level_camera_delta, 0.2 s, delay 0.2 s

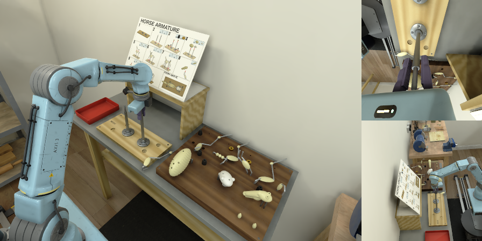R -141 562 756, 0 100 1, 37 -1 93, 21. Base. Camera 714, 3 61 79, 100 -6 0

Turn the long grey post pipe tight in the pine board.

R492500499499397500500 B500500500
